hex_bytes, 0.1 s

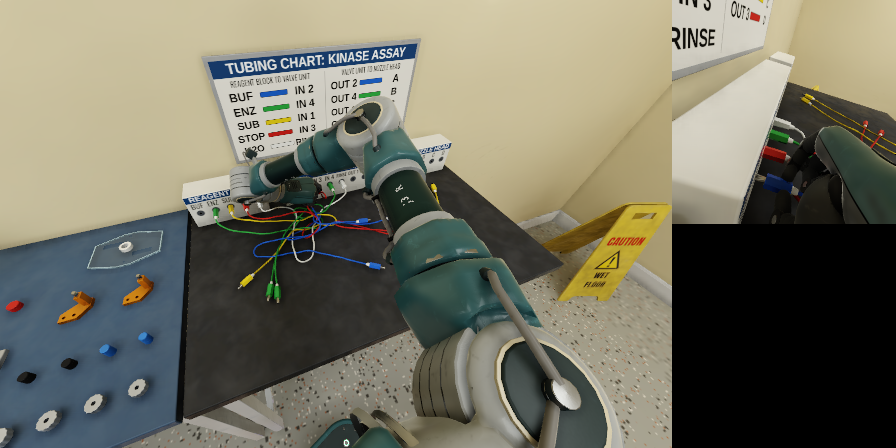R -83 488 573, 15 89 43, 94 -26 21, 2, tips 17 35 106, 18 57 107, 6 45 63, -10 43 55, -22 42 50. Base. Head -41 46. Camera 528, 0 72 69, 100 0 0

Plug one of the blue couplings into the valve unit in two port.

80380C809800800800FFF7FF7E68017FA81980C800800800800800800800800800800800800800800
